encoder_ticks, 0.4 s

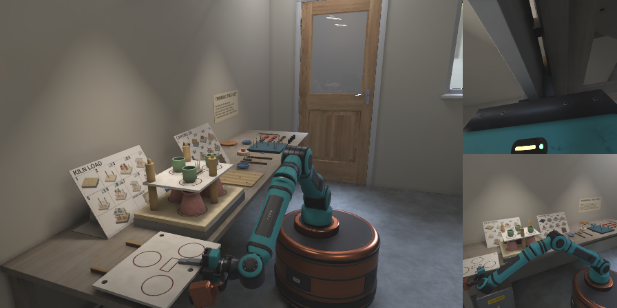R joints -64 48 69 -97 78 29, 710 838 21, 98 -21 0, 0 0 -100, 10. Base. Camera 533 1759 648, 1 -96 -27, -100 0 -3
1320,2597,2837,947,2931,2375,10,0,0,2048

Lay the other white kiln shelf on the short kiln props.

1321,2581,2830,952,2927,2351,0,0,0,2048
